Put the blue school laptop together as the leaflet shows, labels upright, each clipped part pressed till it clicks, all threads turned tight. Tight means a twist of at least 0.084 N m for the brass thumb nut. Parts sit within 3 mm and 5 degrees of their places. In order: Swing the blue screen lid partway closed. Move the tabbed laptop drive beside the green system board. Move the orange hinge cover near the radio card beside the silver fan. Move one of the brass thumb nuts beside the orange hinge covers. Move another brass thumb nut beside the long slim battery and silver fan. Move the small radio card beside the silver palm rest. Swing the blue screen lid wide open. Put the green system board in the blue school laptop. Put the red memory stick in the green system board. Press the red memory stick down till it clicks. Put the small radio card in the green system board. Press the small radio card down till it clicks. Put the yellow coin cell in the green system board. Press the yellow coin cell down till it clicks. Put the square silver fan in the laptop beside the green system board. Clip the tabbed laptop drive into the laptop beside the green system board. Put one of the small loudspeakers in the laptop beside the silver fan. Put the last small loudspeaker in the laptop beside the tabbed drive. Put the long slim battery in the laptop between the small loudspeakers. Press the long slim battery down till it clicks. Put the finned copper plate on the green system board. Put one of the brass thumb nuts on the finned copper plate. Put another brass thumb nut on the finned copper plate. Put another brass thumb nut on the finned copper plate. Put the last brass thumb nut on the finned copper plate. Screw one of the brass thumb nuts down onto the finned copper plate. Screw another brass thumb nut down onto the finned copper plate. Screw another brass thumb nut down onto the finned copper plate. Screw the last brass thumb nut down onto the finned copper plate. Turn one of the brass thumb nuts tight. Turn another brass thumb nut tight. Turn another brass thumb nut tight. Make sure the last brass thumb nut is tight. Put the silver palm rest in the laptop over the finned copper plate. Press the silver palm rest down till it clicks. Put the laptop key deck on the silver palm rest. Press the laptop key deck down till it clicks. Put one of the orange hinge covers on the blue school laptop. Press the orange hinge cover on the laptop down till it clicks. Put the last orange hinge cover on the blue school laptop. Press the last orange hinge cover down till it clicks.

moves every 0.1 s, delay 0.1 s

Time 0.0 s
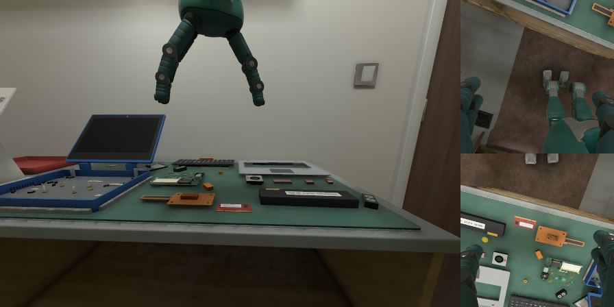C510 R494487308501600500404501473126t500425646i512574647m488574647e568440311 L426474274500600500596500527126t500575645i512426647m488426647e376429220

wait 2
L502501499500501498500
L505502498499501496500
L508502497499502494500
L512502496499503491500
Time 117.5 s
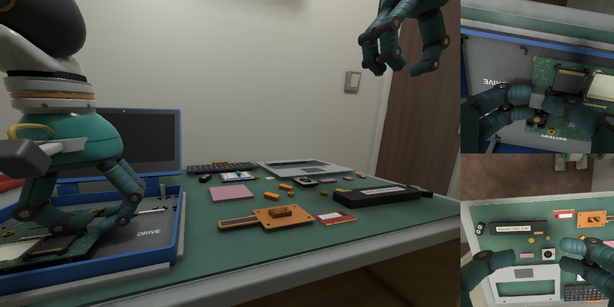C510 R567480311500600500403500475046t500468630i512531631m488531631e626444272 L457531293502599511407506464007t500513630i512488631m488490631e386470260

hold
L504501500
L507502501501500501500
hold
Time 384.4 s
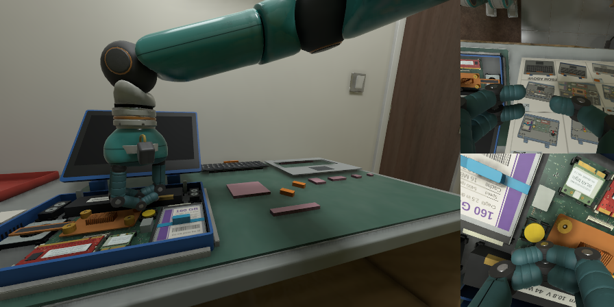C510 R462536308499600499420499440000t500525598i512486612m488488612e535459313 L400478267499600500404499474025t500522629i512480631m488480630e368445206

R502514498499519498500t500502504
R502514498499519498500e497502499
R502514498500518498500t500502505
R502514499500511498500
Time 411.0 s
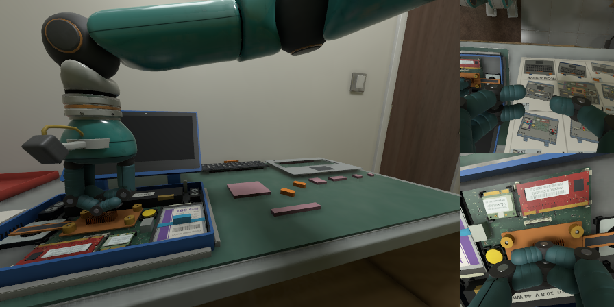C510 R453534301501600500404501473000t500525597i512486612m488488612e524462308 L400477267499600500404499474025t500522629i512480631m488480630e368445205

R484500505500469500500t500502504
R486501504500472500500
R489503504500480501500t500502505
R493503502500487501500t500502504
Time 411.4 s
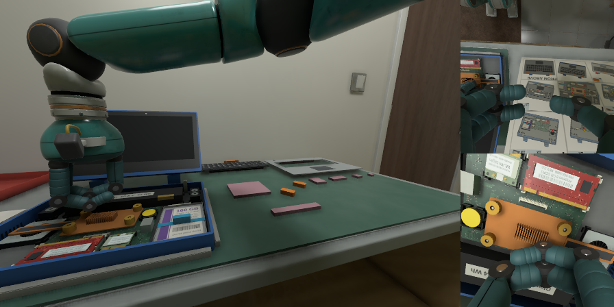C510 R446534303501600500424501435000t500525597i512486612m488488612e519464306 L400477267499600500404499474025t500522629i512480631m488480630e368445205

R497502501500493500500t500501503
Rt500501502
hold
Rt500502503
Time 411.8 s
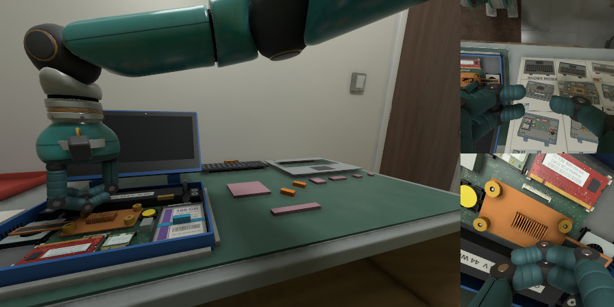C510 R445534303501600500430500429000t500525597i512486612m488489612e518464305 L400477267499600500404499474025t500522629i512480631m488480630e368445205

R500501500
R499503499t500502504
R498506499500501500500
R499507500t500502505
R500507500t500502504
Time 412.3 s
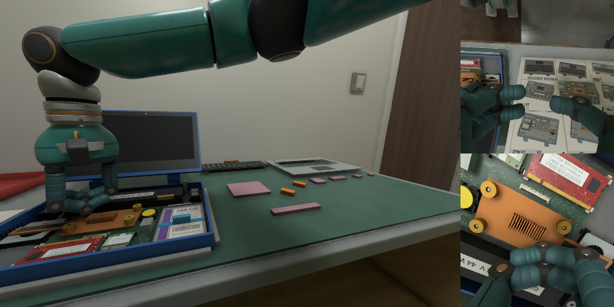C510 R444536303501600500429500429000t500525597i512486612m488488612e517466305 L400477267499600500404499474025t500522629i512480631m488480630e368445205

R501509500t500501503
R501513500
R501515500500502499500
R501516500500506499500t500502503
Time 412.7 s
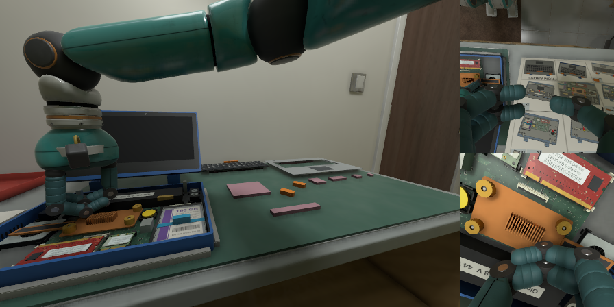C510 R444536303499600500429500430000t500525597i512486612m488488611e517466305 L401478267499600500404499474025t500522629i512480631m488480630e368445206

R502516500500512499500t500502504
R502516500500516499500e500504500
R502516499499518498500e498503499
R502515499499519498500t500502505
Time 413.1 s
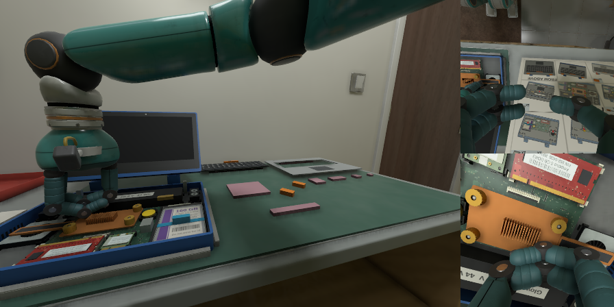C510 R444536303498600500417499444000t500525597i512485611m488488611e518465306 L400478267499600500404499474025t500522629i512480631m488480630e368445206

R502515499500519498500
R502515499500516498500
R502516500500509498500t500502503
R501516500t500501503
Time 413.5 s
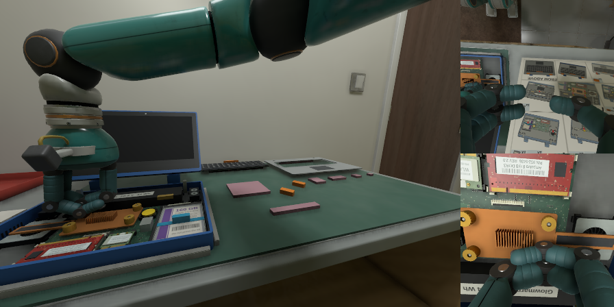C510 R444536303499600500406499466000t500525597i512486612m488489611e518465306 L400477267499600500404499474025t500522629i512480631m488480630e368445206

hold
R501516500499501498500
R501516500499503498500
R501516499500510498500t500502504
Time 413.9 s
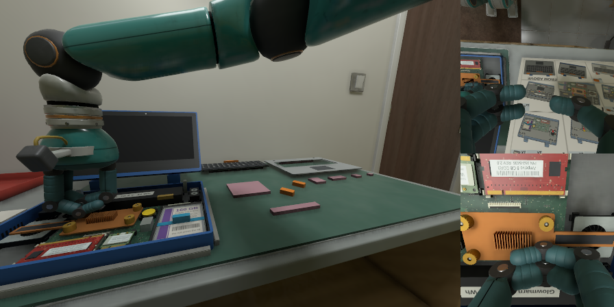C510 R444536303498600500405498468000t500525597i512486611m488488611e518465306 L400477267499600500404499474025t500522629i512480631m488480630e368445206

R501517499500516498500
R501517499499518498500
R501517499499518498500t500502505
R501516499499519498500e497505498
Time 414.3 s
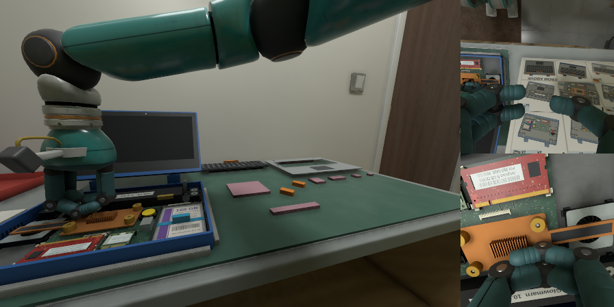C510 R444536302498600500400498493000t500525597i512485611m488488611e518465306 L401477267499600500404499474025t500522629i512480631m488480630e368445206

R502516499499519498500t500502506e496504498
R501516499499519498500t500502505e496505498
R501517499499519498500t500502503
R500517499499519498500
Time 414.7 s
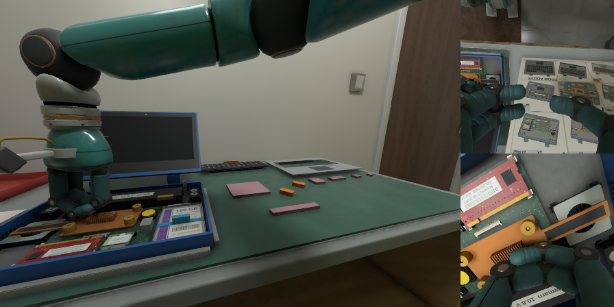C510 R444536302498600500402498521000t500525597i512486611m488489611e518463306 L401477267499600500404499474025t500522629i512480631m488480630e368445206

R500517499499519497500
R500517499499519497500
R500517499499516498500
R501517499499510498500t500502504
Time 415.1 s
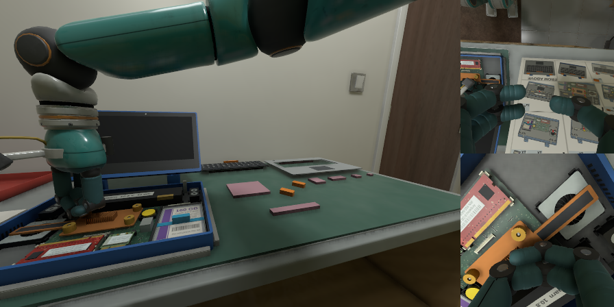C510 R444536301499600501411498546000t500525597i512485611m488488611e517463305 L401477267499600500404499474025t500522629i512480631m488480630e368445206

hold
hold
R502508499t500502505
R502501499499499498500
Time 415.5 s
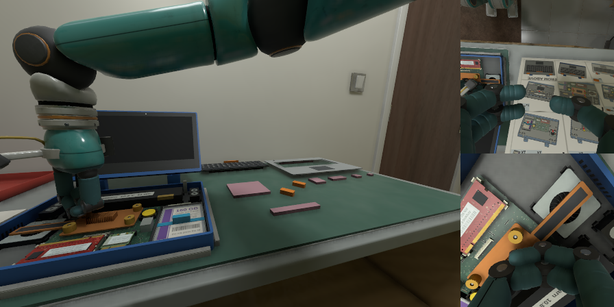C510 R444536301499600501413499549000t500525597i512485611m488489611e517463305 L400477267499600500404499474025t500522629i512480631m488480630e368445206

R505495501499492499500e502493501
R509491503499484499500e507492503
R512492504500476500500t500501503e512496506
R515498505500469500500t500501502e515500508
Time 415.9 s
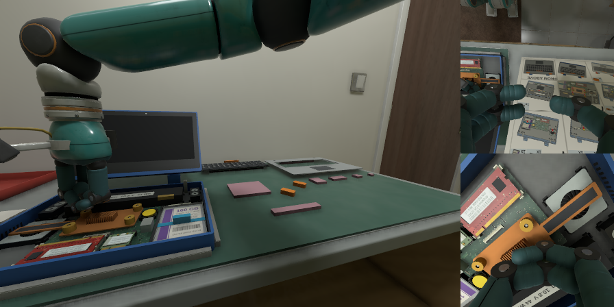C510 R447533302500600500404500528000t500525597i512487612m488489612e521461307 L400477267499600500404499474025t500522629i512480631m488480630e368445205

R516501507500466499500e515501507
R516501507500466499500t500501503e516501507
R516500506500466500500t500502504e516501507
R517501506499465500500t500502505e517502507
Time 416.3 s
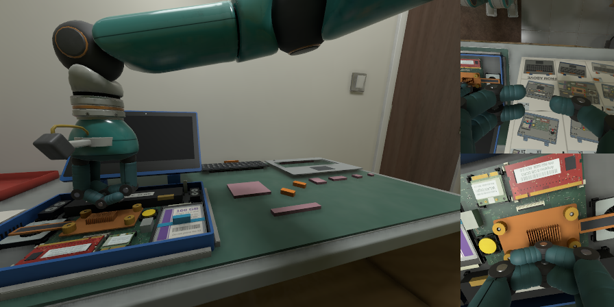C510 R455533305500600500403500476000t500525597i512486612m488488611e528461310 L400477267499600500404499474025t500522629i512480631m488480630e368445205

R516500507500466500500
R515502506500468499500
R512502504500475499500t500501503
R508503503500483500500
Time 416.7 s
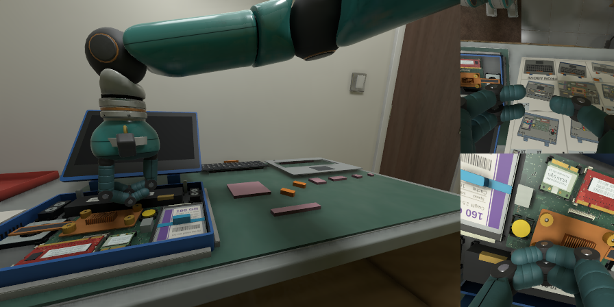C510 R461534307500600500424500435000t500525597i512487612m488489612e534462312 L400477267499600500404499474025t500522629i512480631m488480630e368445205

R504503502500491500500
hold
Rt500502504
hold
hold
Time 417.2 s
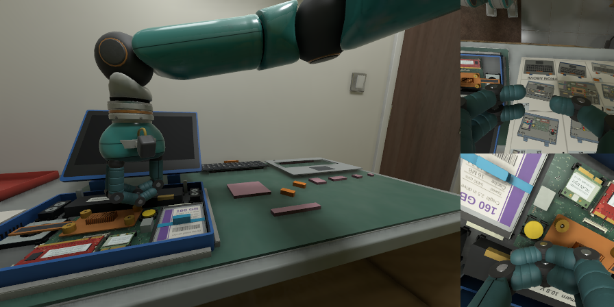C510 R462534308500600500429500429000t500525597i512486612m488488612e535463313 L400478267499600500404499474025t500522629i512480631m488480630e368445205

R500503500t500502505
R501506500499500500500
R501507500
R500507501t500501503
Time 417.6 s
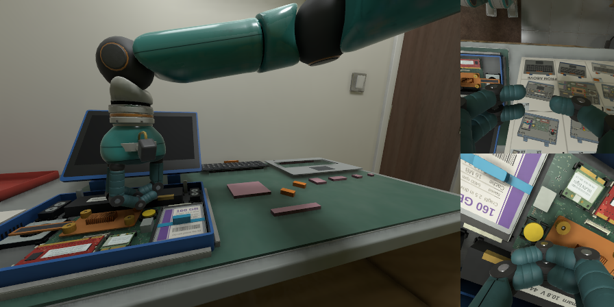C510 R462536308500600499429499429000t500525597i512487612m488489612e535464313 L400478267499600500404499474025t500522629i512480631m488480630e368445205

R500509500t500501502
R501512500
R501514500500501499500t500501503
R502516500500504498500t500502504
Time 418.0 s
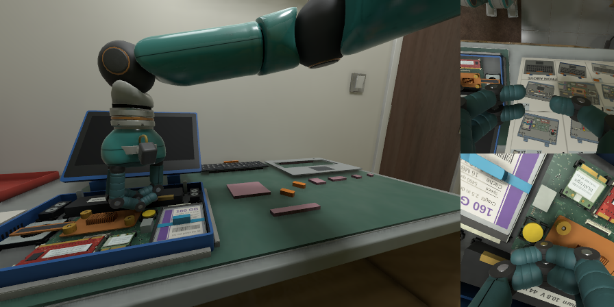C510 R461537308499600499429499430000t500525597i512486612m488488611e535465313 L401478267499600500404499474025t500522629i512480631m488480630e368445206

R502516500500511498500e496504499
R502516500500516498500
R503516500500518498500t500502505
R503515499499519498500
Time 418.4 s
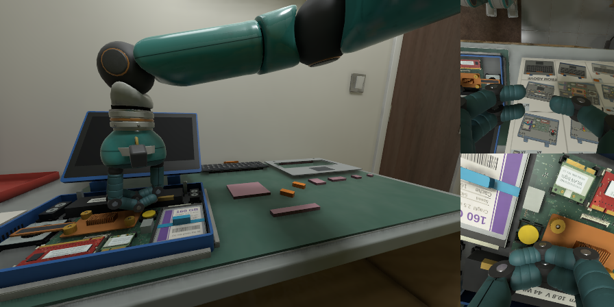C510 R462537308499600500416499446000t500525597i512485611m488488611e535464313 L401478267499600500404499474025t500522629i512480631m488480630e368445206

R503515499499519498500
R502516499500518498500t500501503
R502516499500511498500
hold
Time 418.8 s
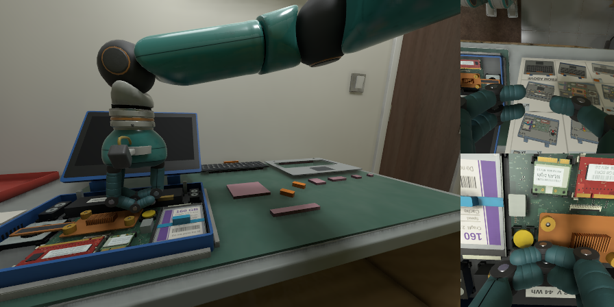C510 R462537308499600500406499466000t500525597i512485611m488489612e535464313 L401478267499600500404499474025t500522629i512480631m488480630e368445206

R502516500499502498500
Rt500502504
hold
R502516500500502498500
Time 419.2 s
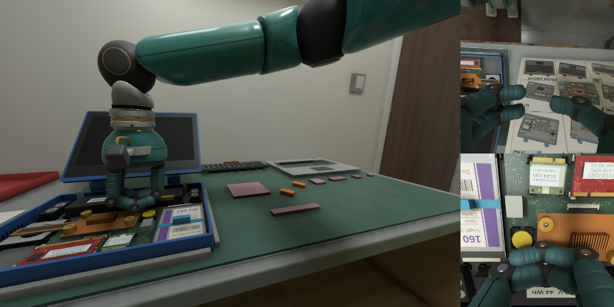C510 R462537307498600499406498467000t500525597i512485611m488489611e536464313 L401478267499600500404499474025t500522629i512480631m488480630e368445206

R502516500500508498500t500502505
R502517499499515497500e495504499
R502517499499518497500
R503517499499518498500t500502506
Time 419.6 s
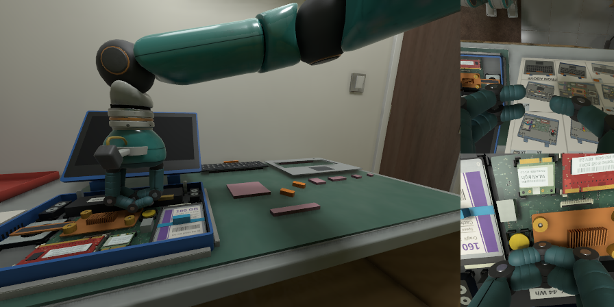C510 R461537307499600500402499481000t500525597i512485611m488488611e535463313 L400478267499600500404499474025t500522629i512480631m488480630e368445206

R503517500499512498500t500502505
R504516500t500501503
hold
hold
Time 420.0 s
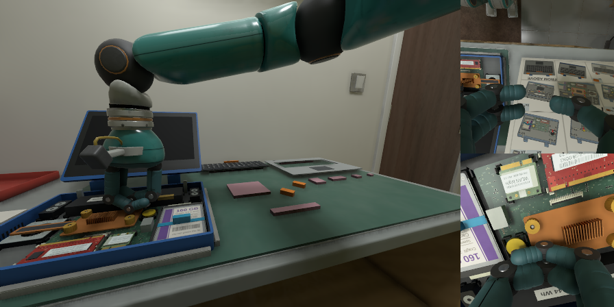C510 R461537307499600500400499494000t500525596i512486612m488489611e535463313 L400477267499600500404499474025t500522629i512480631m488480630e368445206

R503508500
R503498500t500502504
R502486500500500500500t500502504
R500474500t500502505
R498473499
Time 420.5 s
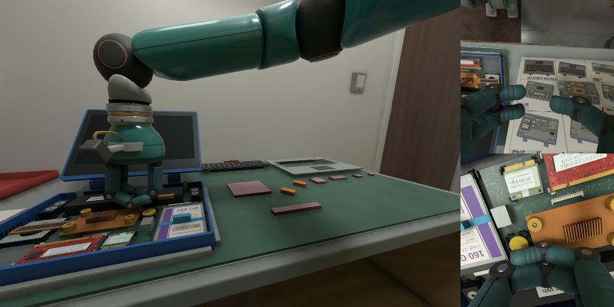C510 R462534306500600499400500494000t500525597i512486611m488488611e536461313 L400477267499600500404499474025t500522629i512480631m488480630e369445205

R499481499t500502506e500487498
R499490500t500502505
Rt500501503
hold
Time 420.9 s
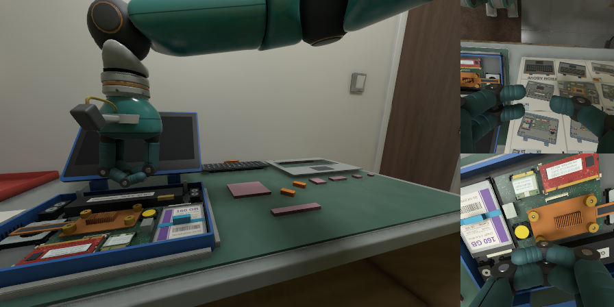C510 R462525306499600500400499494000t500525597i512487612m488489612e536456312 L400477267499600500404499474025t500522629i512480631m488480630e369445205

hold
B500500501
B502499510
Rt500502504 B505496525
B509493542
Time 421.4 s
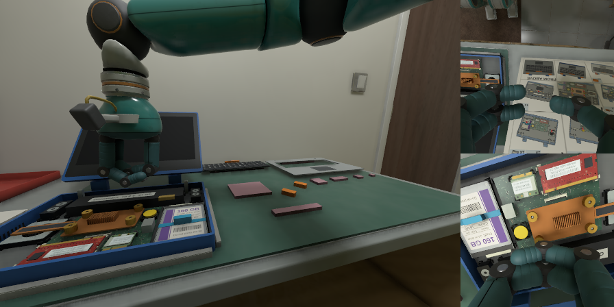C510 R462525306499600500400499494000t500525597i512486612m488488612e535457313 L401478267499600500404499474025t500522629i512480631m488480630e369445204

Rt500502505 B512491555
B514490562
B514489564
Rt500501503 B513490561
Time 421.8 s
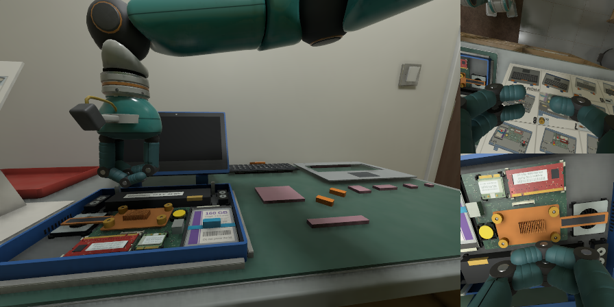C510 R462526306499600500400499494000t500525597i512487612m488489612e534457314 L400478267499600500404499474025t500522629i512480631m488480630e369445203

R500500500500500501500 B511492553
B508494539
B505496522
hold
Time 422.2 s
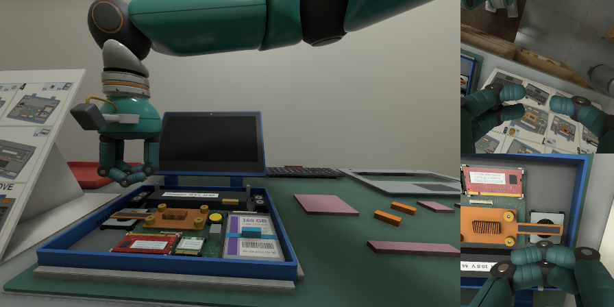C510 R462525306499600500400499494000t500525597i512486612m488489612e536457312 L400478267500600500404500474025t500522629i512480631m488480630e369445205

Rt500502504
hold
Rt500502505
hold
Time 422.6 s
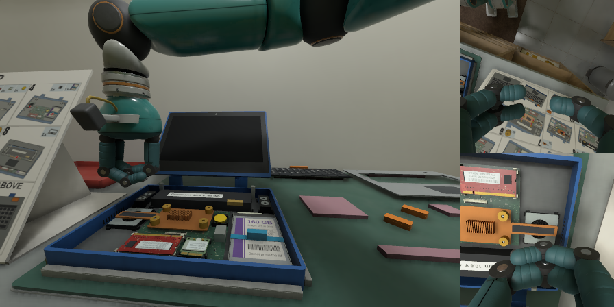C510 R462525306498600500400498494000t500525597i512486612m488488612e536457312 L400478267499600500404499474025t500522629i512480631m488480630e368445205

Rt500502505
hold
Rt500501503
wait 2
R500496500t500501503
R500492500
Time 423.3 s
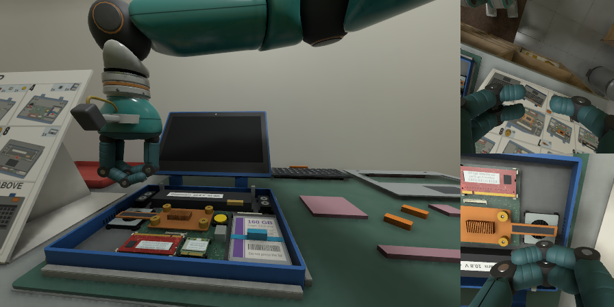C510 R462525306498600500400498494000t500525597i512486612m488489612e536456312 L400478267499600500404499474025t500522629i512480631m488480630e368445205

R500491500
R500493500t500502504
R500495500
Rt500502505
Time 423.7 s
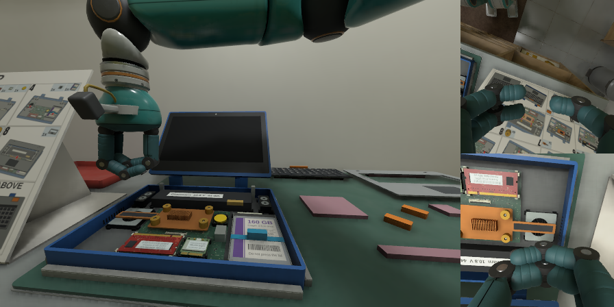C510 R462522306498600500400498494000t500525597i512486612m488488611e537455312 L400478267499600500404499474025t500522629i512480631m488480630e368445205

hold
hold
Rt500500509i500493492m500492491
Rt500486530i500506514m500504514
Rt500453550i500536535m500534536
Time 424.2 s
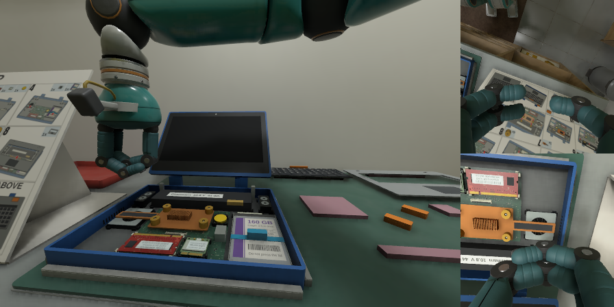C510 R462522306498600500400498494000t500525599i512487616m488489616e537455312 L400478267499600500404499474025t500522629i512480631m488480630e368445205

Rt500412551i500579534m500568537
Rt500402541i500579519m500572521
Ri500556500m500551501
Rt500468493i500525494m500529494
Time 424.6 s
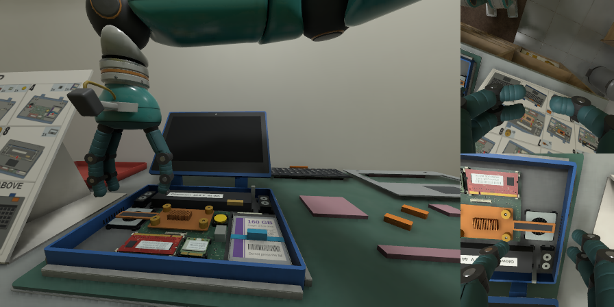C510 R462522306498600500400498494111t500435649i512566650m488560652e537455312 L400478267499600500404499474025t500522629i512480631m488480630e368445205

Rm500515495
Ri500503498
R505500501t500507499i500492499m500494498
R513501502t500512500i500488499m500489499
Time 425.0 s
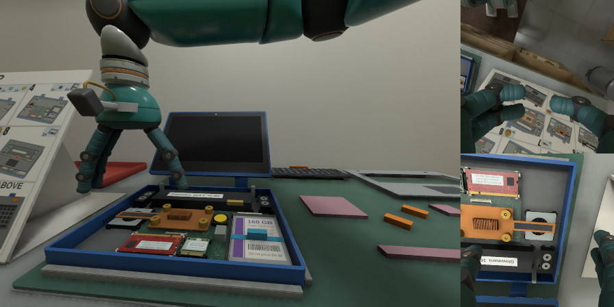C510 R462522306499600500400499494126t500426646i512572647m488572647e537455312 L400478267499600500404499474025t500522629i512480631m488480630e369445205

R525501504t500513500i500490499m500490499
R538500505t500510500i500490500m500490500
R547500506t500507500i500489500m500489500e546496505
R551501507t500505500i500495500m500495500e550495502
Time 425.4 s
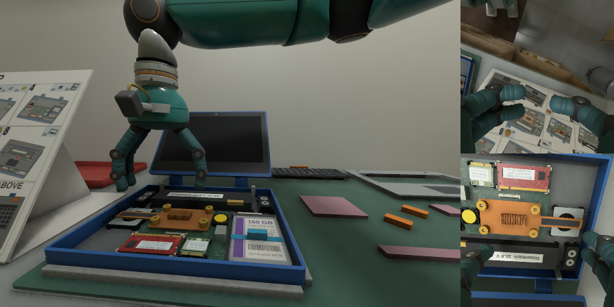C510 R478522309498600500400498494099t500441646i512557647m488557647e553454315 L400478267500600500404499474025t500522629i512480631m488480630e368445205

R553501507t500505500i500496500m500496500e552495498
R553501507499499500500t500498500i500497500m500497500
R553500507499496500500t500510501i500488500m500488500
R553502507500493499500t500502500i500498500m500499500
